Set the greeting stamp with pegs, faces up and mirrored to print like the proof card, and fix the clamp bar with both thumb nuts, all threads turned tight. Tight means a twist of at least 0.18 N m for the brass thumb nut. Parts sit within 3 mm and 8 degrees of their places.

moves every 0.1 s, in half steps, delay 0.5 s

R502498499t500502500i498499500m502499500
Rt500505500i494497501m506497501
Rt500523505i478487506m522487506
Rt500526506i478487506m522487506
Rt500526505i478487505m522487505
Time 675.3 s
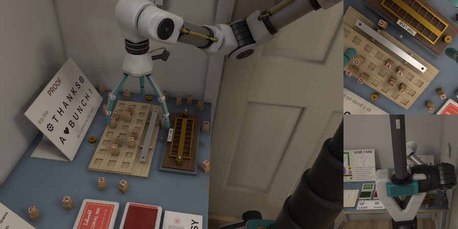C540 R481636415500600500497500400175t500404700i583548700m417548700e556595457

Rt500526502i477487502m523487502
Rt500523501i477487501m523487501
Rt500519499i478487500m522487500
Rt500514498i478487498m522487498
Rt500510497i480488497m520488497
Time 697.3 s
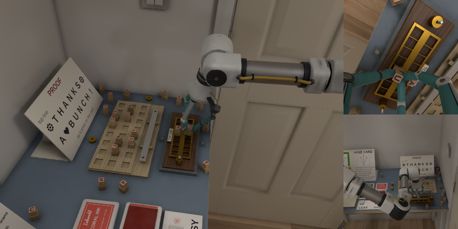C540 R519656423483598513403481514009t500482699i505504700m495505700e615577377

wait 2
R503500503
R502504506498500501500
R502506506
R501506502
hold
R502502496
R502500496499500498500
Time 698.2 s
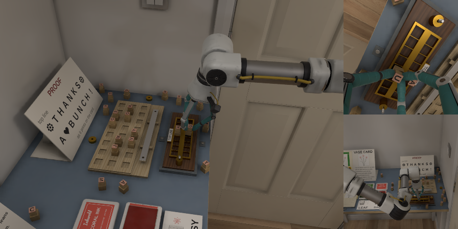C540 R519656424483598513403481514009t500482699i505504700m495505700e615577377

R503500495497500497500
R499500498492500494500
R497502503485500489500
R494502505483500486500
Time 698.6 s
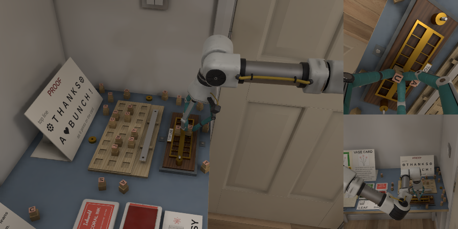C540 R519657424483598512403481514009t500482699i505504700m495505700e615578377

R492504506481500484500
R494504505t500501500i501498499m500497500
R497506503493500495500t500502501i501496499m500496500
R502504499t500503501m500495500
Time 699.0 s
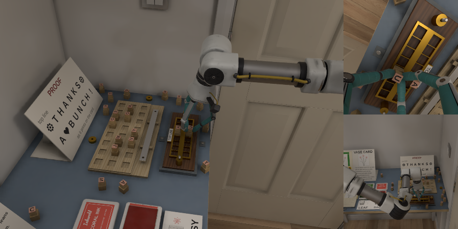C540 R519658424486599508402485515009t500482699i505505700m494505700e612578377

R500500497t500506500i500494499m501493499
Rt500509498i499494498m501493498
Rt500511496i498494498m501492497
hold
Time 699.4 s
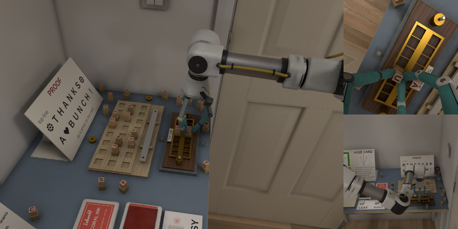C540 R519660425493600499402493516011t500480700i506504700m494505700e604580379

Rt500489500i505503500m495503500
Rt500484501i509505500m492505501
Rt500483501i512506500m489507502
Rt500493500i506503500
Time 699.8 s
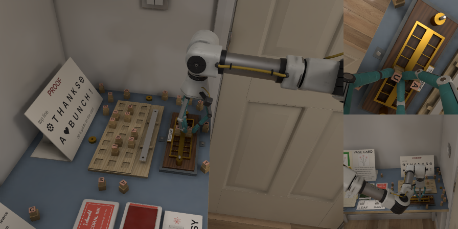C540 R519660425493600499402493516010t500480701i506503699m494503699e603580379

Rt500505499i499499500m500499500
Rt500509499i495498501m504497499
hold
Rt500504499
hold
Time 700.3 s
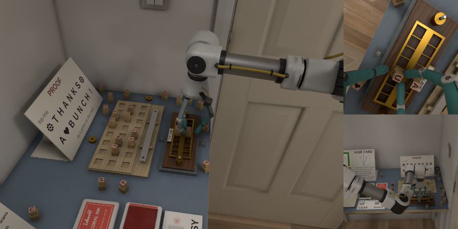C540 R519660425493600499402493516035t500464701i516508699m485509700e603580378

Rm501500500
hold
hold
R500476497
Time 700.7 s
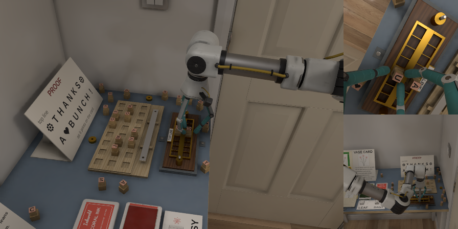C540 R519660425493600499402493516025t500471700i512507700m487507700e603580378

R503454503500502500500
R510436528505512496500
R519436557508524494500
R529454593513540491500
R534476618519550492500
R540492631522554492500
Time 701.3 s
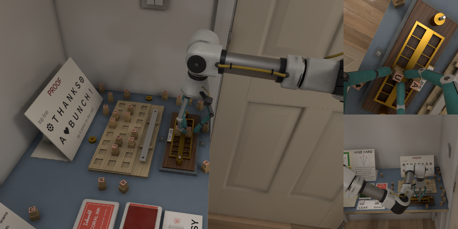C540 R519657425493600499402493516023t500473699i512507700m489507700e604579379

R542498633525554492500
R541508623525552495500
R533522603523544496500
R523534570516530497500
